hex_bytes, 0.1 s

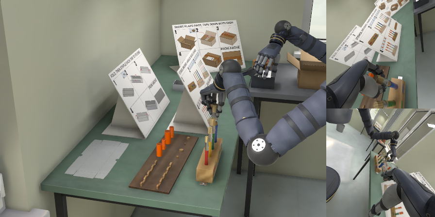R 443 595 1801, -12 98 -16, -58 -21 -79, 96, tips 15 -12 123, 21 106 124, 4 106 125, -13 107 122, -28 104 102. L 192 648 1528, 0 100 0, 43 0 -91, 15, tips 15 -32 124, 24 -62 125, 6 -61 124, -10 -43 56, -22 -42 51. Base. Camera 1618, 0 38 92, 100 0 0

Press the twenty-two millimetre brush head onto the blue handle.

800800800800800800000800800800800800800800800800800800800800800800800800800800800800FFF80B7D67F27F98127FC7F680E7FD800800800800800800800800800
